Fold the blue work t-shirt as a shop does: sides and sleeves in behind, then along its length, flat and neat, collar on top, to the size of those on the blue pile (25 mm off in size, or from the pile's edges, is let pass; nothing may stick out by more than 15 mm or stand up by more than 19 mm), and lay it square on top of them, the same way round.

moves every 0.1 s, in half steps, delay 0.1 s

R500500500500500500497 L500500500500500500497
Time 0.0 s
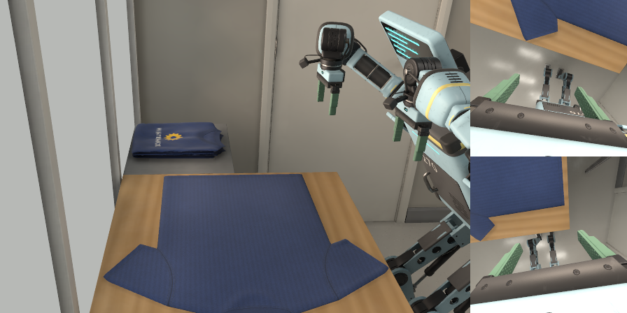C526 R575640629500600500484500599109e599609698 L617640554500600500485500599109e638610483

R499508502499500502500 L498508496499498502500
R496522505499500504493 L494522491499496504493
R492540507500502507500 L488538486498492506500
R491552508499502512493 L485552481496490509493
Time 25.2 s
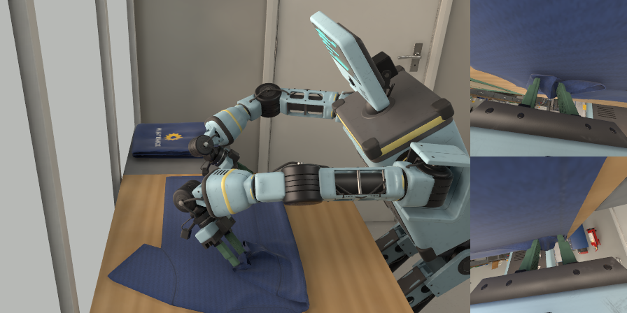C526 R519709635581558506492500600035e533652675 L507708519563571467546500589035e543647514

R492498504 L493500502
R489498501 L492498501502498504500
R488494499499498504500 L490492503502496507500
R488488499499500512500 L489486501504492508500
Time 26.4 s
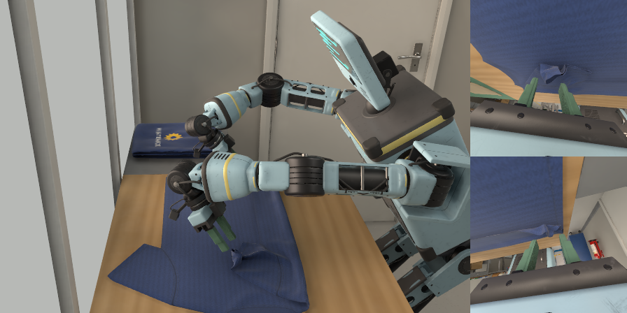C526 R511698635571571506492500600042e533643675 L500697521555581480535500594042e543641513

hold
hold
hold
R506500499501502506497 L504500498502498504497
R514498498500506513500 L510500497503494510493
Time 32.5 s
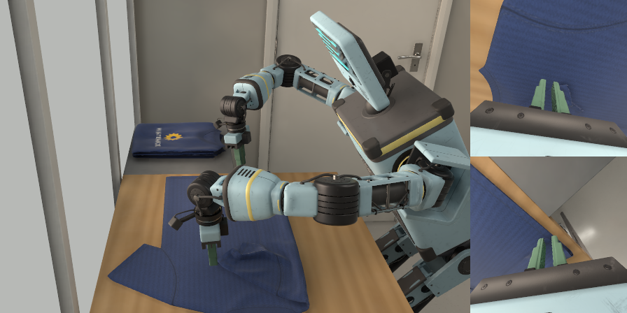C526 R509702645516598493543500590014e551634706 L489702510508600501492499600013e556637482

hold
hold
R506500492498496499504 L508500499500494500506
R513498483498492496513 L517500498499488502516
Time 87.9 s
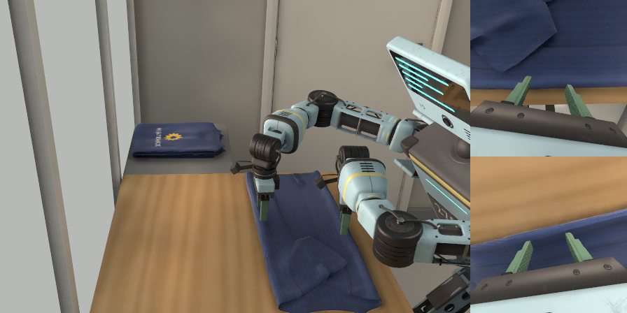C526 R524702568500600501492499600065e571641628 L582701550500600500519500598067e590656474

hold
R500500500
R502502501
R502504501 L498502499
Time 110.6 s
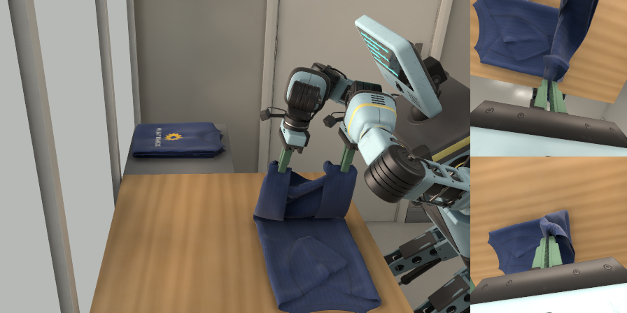C526 R535658550480598499492500600004e569618624 L578658554487599498493501600007e586621479

B501533501
B500530501
B500528500
B500525500
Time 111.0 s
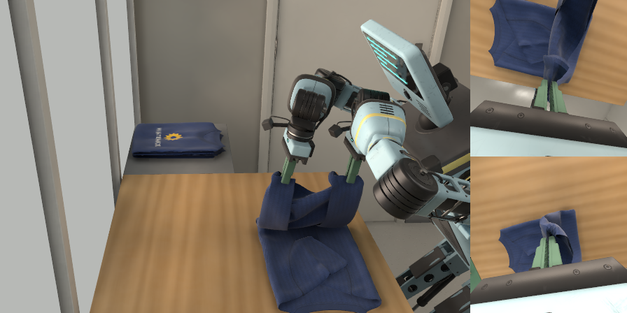C526 R536658536480598499492500600004e570618610 L579659540487599498493501600007e587621465

B500521500
B500518500
B501514500
B501510500
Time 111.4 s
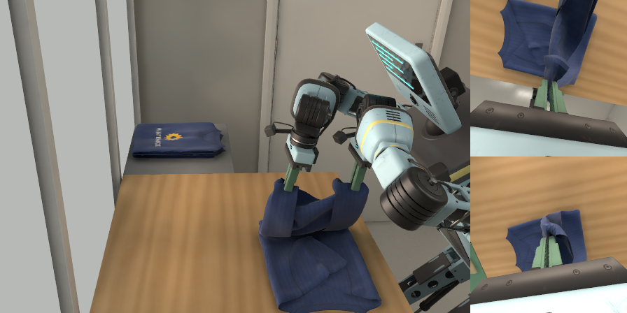C526 R536658528480598499492500600004e571618601 L580658531487599498493501600007e588621457

B500506500
hold
hold
hold
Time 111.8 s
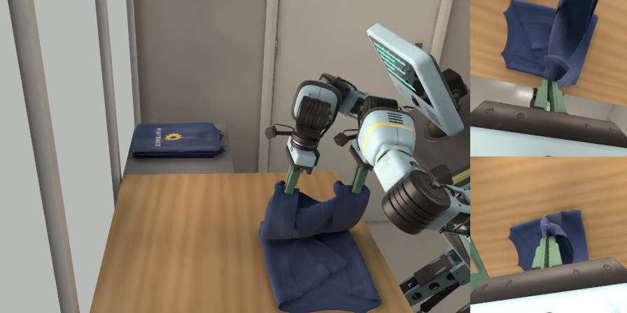C526 R537658527480598499492500600004e571618600 L580658530487599498493501600007e588621455

hold
hold
hold
hold
hold
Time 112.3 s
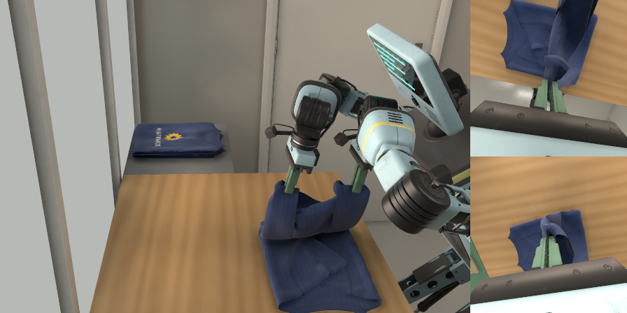C526 R536658527480598499492500600004e571618600 L580659530487599498493501600007e588621456

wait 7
R500500503 L500500503 B500501500
R500500507 L500500507 B500503500
R500500510 L500500510 B500505500
R500500510 L500500510 B501506500
R501500511 L500500513 B501507499
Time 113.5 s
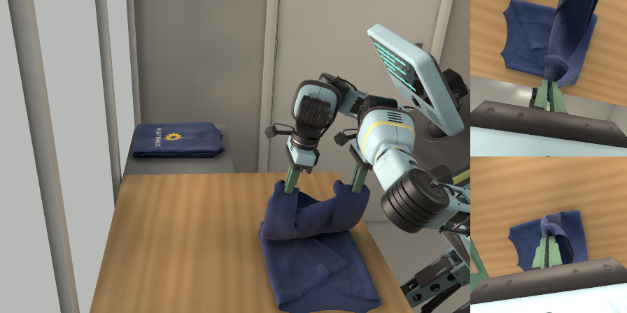C526 R536658527480598499492500600004e571618600 L580659530487599498493501600007e587620456

R501500516 L498500516 B500508499
R500500520 L499500517 B500509500
R501500518 L503498520 B501510500
R500500520 L501500521 B501511499
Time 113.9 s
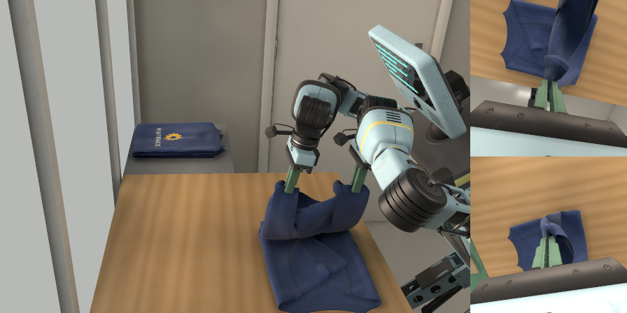C526 R537658527480598499492500600004e570618600 L580658530487599498493501600007e586620456

R499500524 L499500524 B501513499
R501500526 L501500526 B501513500
R501500526 L501500526 B501514500
R499500527 L499500527 B501515499
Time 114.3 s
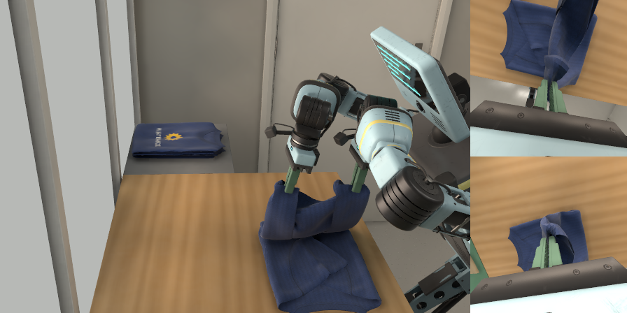C526 R537658527480598499493500600004e570618600 L580659530487599498493501600007e584619455

R500500530 L500500530 B501515499
R501500528 L500500530 B501516499
R500500530 L500498533500498500500 B501516499
R500500530500498500500 L500498530 B501516499
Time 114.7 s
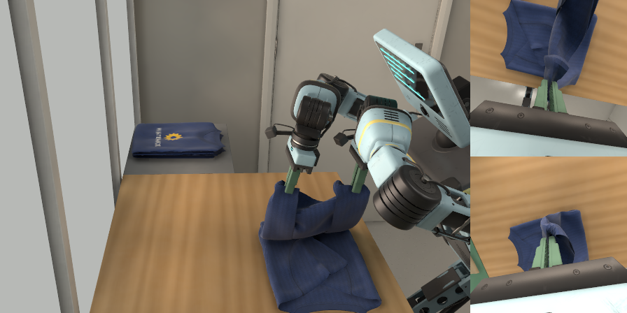C526 R536658527480598499493500600004e570618600 L580659530487599498493501600007e582618455

R501500531 L498500532 B501516500
R500500533 L500500533 B501517500
R500500533 L501500531 B501517499
R500500530 L500500530 B501516499
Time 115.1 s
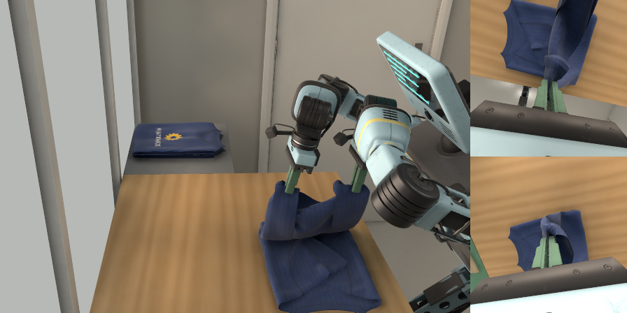C526 R536658527480598498492500600004e571619600 L580658530487599498493501600007e582617455

R500500530 L498500532 B501516499
R500500530 L498500532 B501516499
R501500528 L501500528 B501515499
R499500527 L501500526e503492525 B501514500
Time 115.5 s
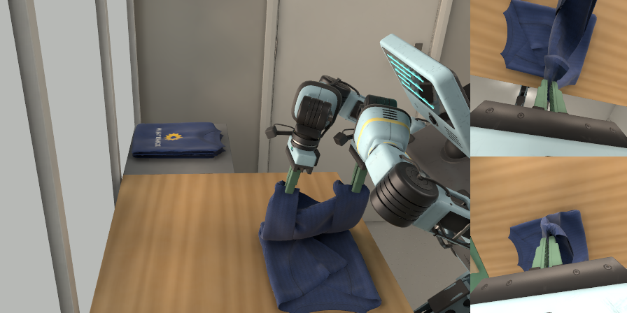C526 R536658527480598498492500600004e572620599 L580659530487599498493501600007e581617455

R499500527 L501500526 B501513500
R501500526e507496520 L501500526 B501513499
R500500523e509494522 L499500524 B501512499
R500498520 L500500523 B501512499
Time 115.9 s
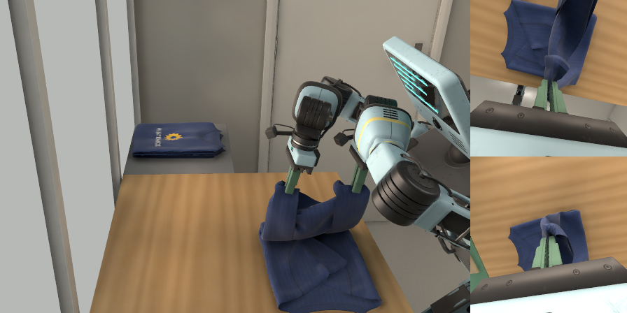C526 R536658527480598498493500600004e573620599 L580659530487599498493501600007e582616455

R500500520 L500498520 B501510500
R499500517 L499500517 B500509500
R501500516 L501500516 B500508500
R500498513 L502500514 B501507499
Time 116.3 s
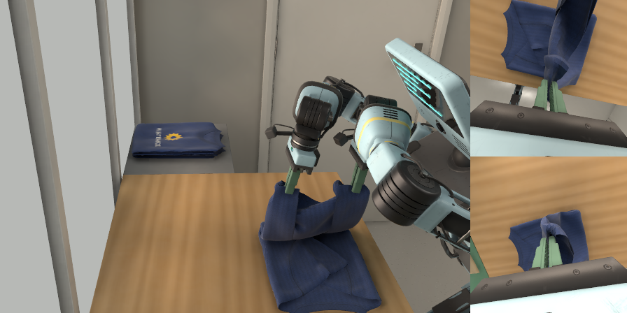C526 R537658527480598498493500600004e574620598 L580659530487599498493501600007e582616455

R500500510 L500500510 B501505499
R500502507501498498500 L497500508 B500504500
R501500506 L501500506500498500500 B500503500
R500498503500500500500
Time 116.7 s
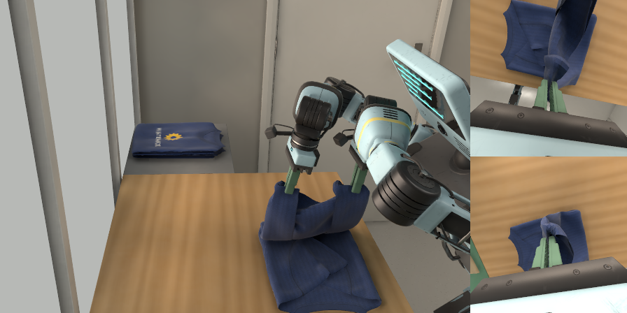C526 R536658526480598499492500600004e575620598 L580659530487599498493501600007e582616455

L500500500
L499500502
hold
hold
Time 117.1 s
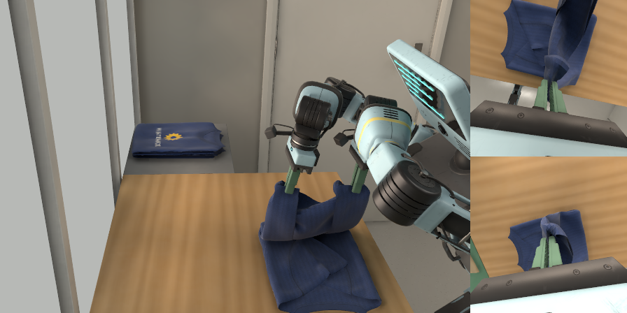C526 R536658527480598499492500600004e575620598 L580659530487599498492501600007e582616455

hold
hold
hold
hold
